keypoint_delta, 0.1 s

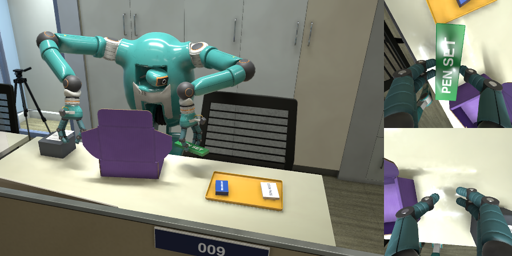R -495 630 1272, -3 94 -34, -99 3 15, 32, tips 0 -25 145, 12 24 147, -12 24 147. L 8 643 1265, 11 99 -9, -61 -1 -79, 42, tips 0 29 145, 12 -30 147, -12 -30 146. Base. Camera 762, 1 41 91, 100 -2 0

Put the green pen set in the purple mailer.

R500500500504500499496500500t500500500i500500500m500500500 L444498502517500513487500498t500487497i500510498m500510498 B500500500
